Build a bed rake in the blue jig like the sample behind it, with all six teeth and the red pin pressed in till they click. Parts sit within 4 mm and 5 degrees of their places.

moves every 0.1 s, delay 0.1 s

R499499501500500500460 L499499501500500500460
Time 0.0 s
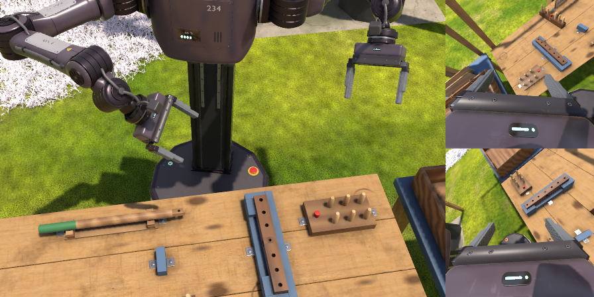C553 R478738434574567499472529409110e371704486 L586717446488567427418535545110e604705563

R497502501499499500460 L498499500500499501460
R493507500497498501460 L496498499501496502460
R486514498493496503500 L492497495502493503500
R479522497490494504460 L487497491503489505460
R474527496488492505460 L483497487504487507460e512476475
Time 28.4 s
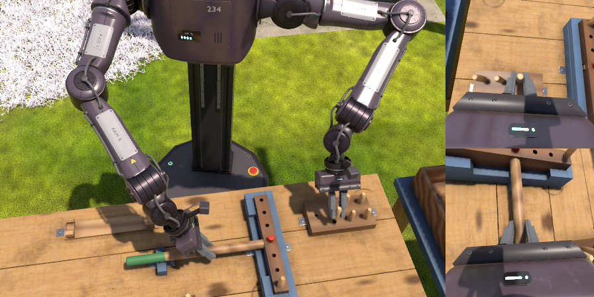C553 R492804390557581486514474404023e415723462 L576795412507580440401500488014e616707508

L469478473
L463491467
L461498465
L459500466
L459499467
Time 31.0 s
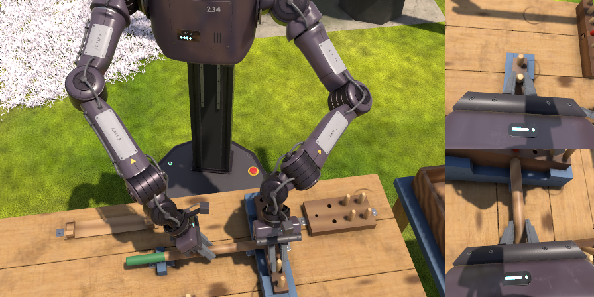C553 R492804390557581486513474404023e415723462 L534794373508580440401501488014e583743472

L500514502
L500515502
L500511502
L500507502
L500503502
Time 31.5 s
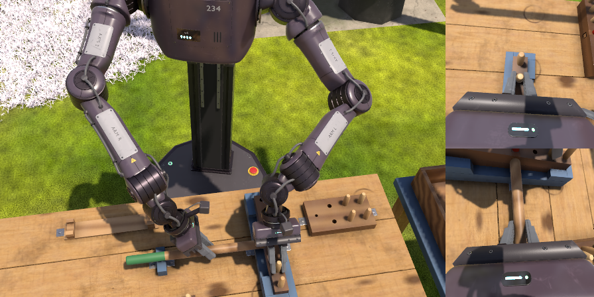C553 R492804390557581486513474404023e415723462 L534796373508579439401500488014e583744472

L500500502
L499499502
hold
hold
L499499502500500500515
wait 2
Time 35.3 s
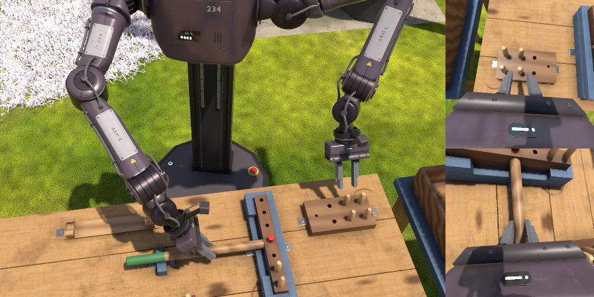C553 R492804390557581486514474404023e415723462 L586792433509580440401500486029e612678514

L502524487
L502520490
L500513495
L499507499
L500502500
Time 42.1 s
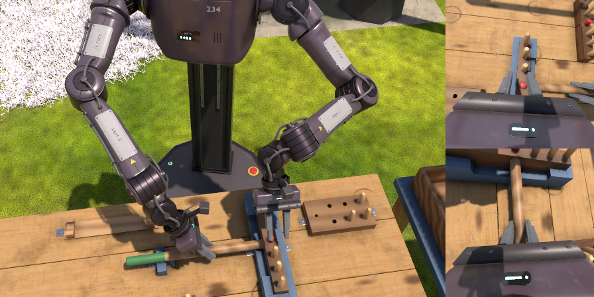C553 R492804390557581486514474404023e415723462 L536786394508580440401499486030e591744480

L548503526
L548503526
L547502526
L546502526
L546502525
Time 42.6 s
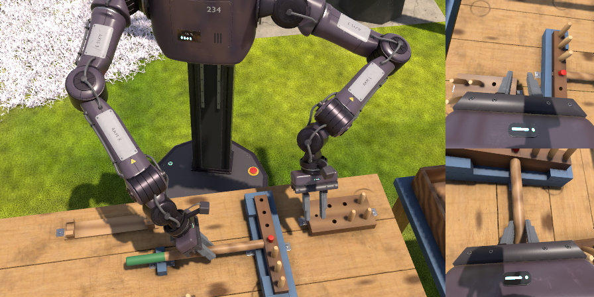C553 R492804390557581486514474404023e415723462 L562787408509580440401500485030e612724502

L542501522
L535501519
L527502515
L520504511
L514504508
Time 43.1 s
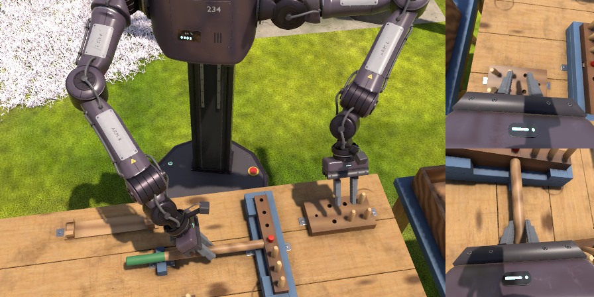C553 R492804390557581486514474404023e415723462 L583789419508580440401500485030e615689511

L509503506
L504501504
L502500503
hold
hold
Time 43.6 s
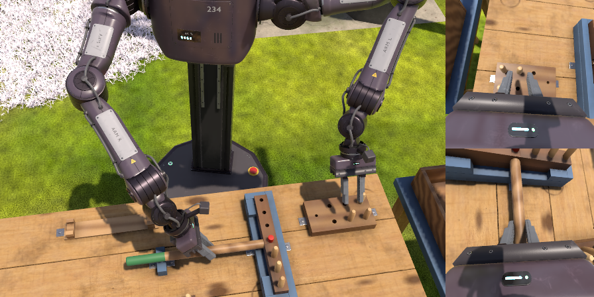C553 R492804390557581486514474404023e415723462 L587791421508580440401499485030e614685512

hold
L500505497
L500512493
L501519489500501499500
L501524487
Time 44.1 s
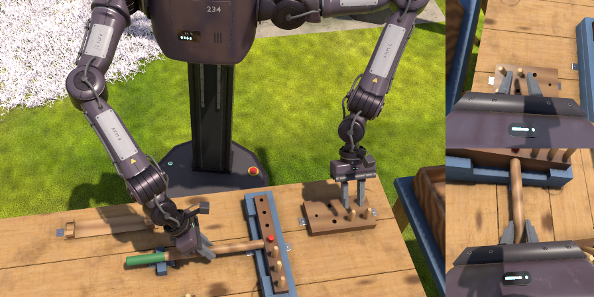C553 R492804390557581486514474404023e415723462 L588795418509580440401500486030e615689511

L501520490
L501513495
L500506498
L500502500
hold
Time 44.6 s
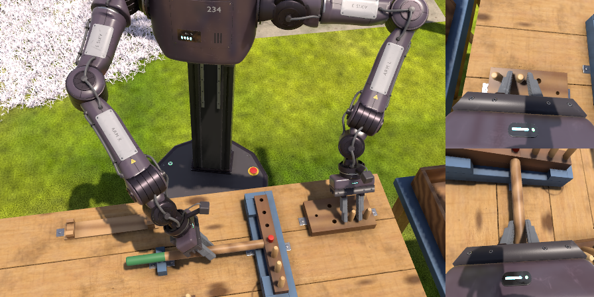C553 R492804390557581486514474404023e415723462 L588803414509580440401501486030e616703509

hold
L499499502500500500469
hold
hold
hold
hold
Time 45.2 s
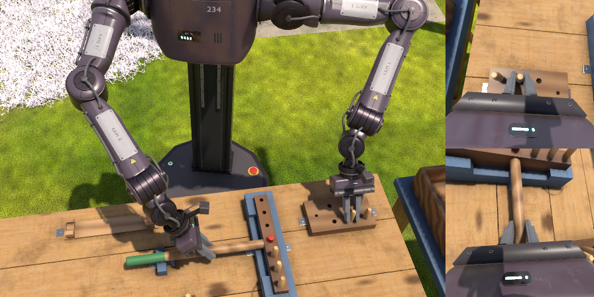C553 R492804390557581486514474404023e415723462 L588803414509580441401500486015e616703509

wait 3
L500490501
L499480501
L494467500
L487458500
L472466498
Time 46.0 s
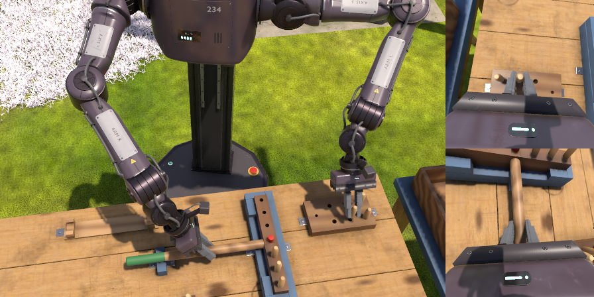C553 R492804390557581486514474404023e415723462 L587795414509580440401500486014e616697510

L457480495
L451491493500499500500
L449497493
L447500493e476575469
L446500493
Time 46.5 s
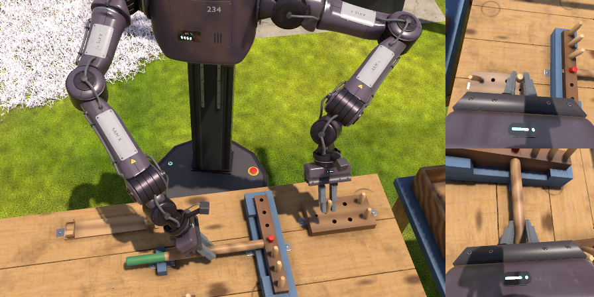C553 R492804390557581486514474404023e415723462 L565785410509580440401500485014e614719505

L445500494
L447501495e460536458
L454501495e466516460
L464502496e475503467
L475505498e485498478
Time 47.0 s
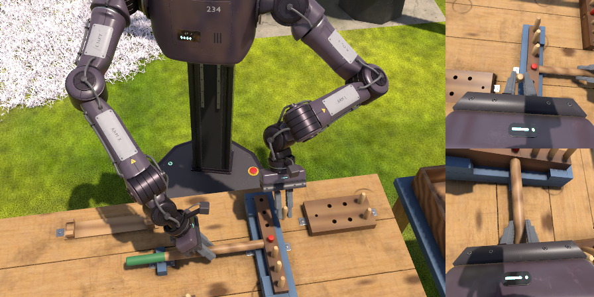C553 R492804390557581486514474404023e415723462 L537785406509580440401501485014e595742484

L485508500e492497488
L492508501e498498495
L498507502
L500503501
hold
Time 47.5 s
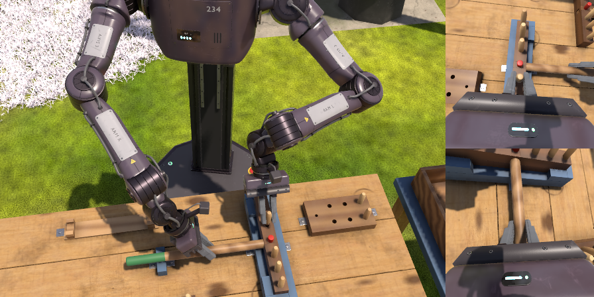C553 R492804390557581486514474404023e415723462 L529790405509580440401501485014e591741478

L499500502
hold
hold
hold
L500500502
L500502502
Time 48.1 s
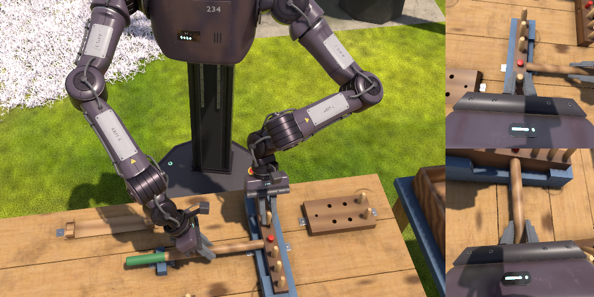C553 R492804390557581486514474404023e415723462 L529790405509580441401500485014e591741478

L500504502
L500506502
L499508501
L500509502
L500510502
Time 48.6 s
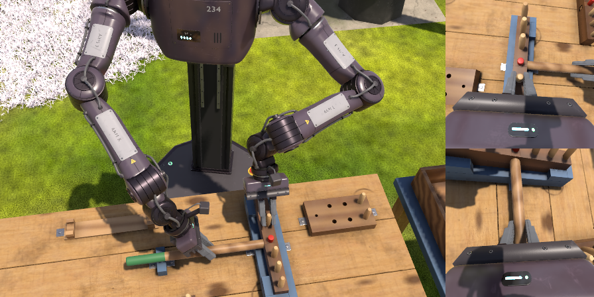C553 R492804390557581486514474404023e415723462 L529793405509580440401500485014e592741479

L500510502
L500512501
L500513501502501500500
L500508501
L500505502
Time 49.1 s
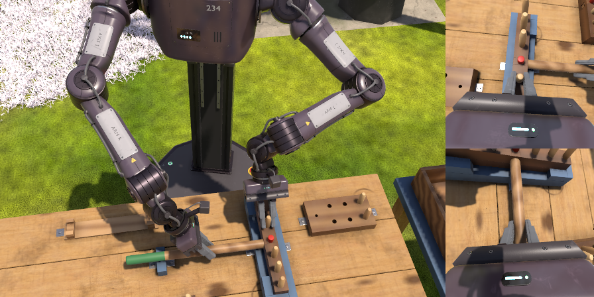C553 R492804390557581486513474404023e415723462 L529796405509579440401500486014e593741481

L500502502
L500500502
L500499502
hold
hold
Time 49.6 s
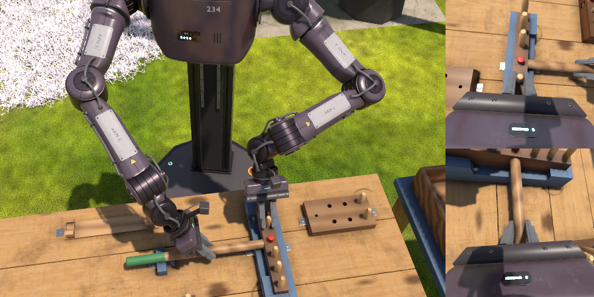C553 R492804390557581486514474404023e415723462 L529796405509580440401500486014e593741480

L499499502500500500515
hold
hold
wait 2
L500499501
L500496503
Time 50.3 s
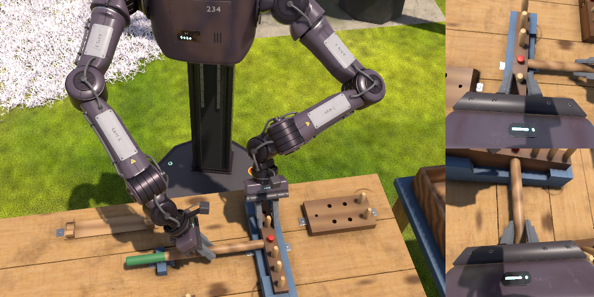C553 R492804390557581486514474404023e415723462 L529796405509580440401500486029e593741480

L499490508
L500484513
L503481516
L504480517e505479489
L509482518e515457486
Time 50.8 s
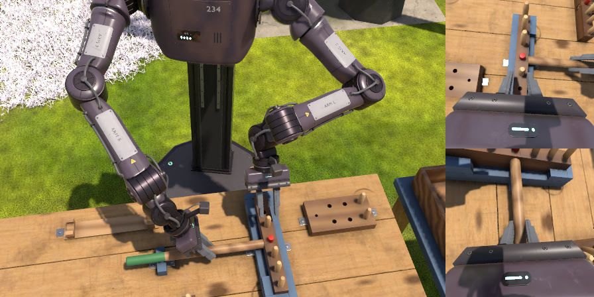C553 R492804390557581486514474404023e415723462 L530789411508580440401500486029e593741480

L528490517e529456510
L544498518501499500500e537466536
L550501518e537471551
L550502517500499500500e532467553
L549501516
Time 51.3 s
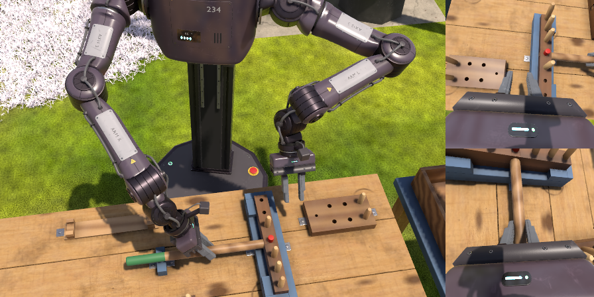C553 R492804390557581486514474404023e415723462 L549786420509580441401500485029e609721492

L548501516
L549502516
L549502517500499500500
L548501516
L545501515499499500500
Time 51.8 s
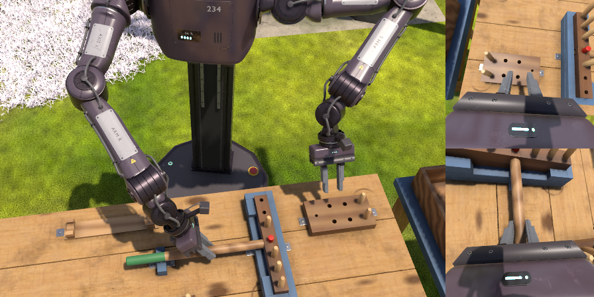C553 R492804390557581486514474404023e415723462 L577787429510580441401501484029e616696518

L538502512e495481518
L530503510e497490513
L521504508
L515504506
L509503504
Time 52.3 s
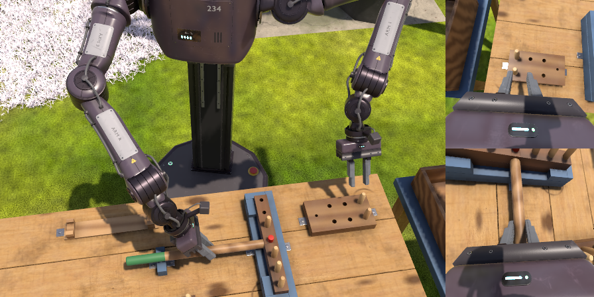C553 R492804390557581486514474404023e415723462 L593789434510580441401500483029e614684528

L505502503
hold
L501500502
hold
hold
L499500500
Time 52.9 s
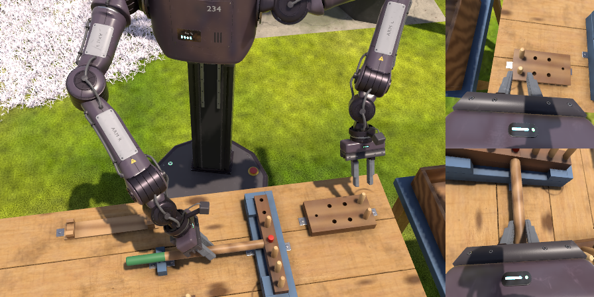C553 R492804390557581486514474404023e415723462 L597791435511580441401500483029e614683528

L499505497
L500511493
L501519489
L502524487500499501500
L501520490
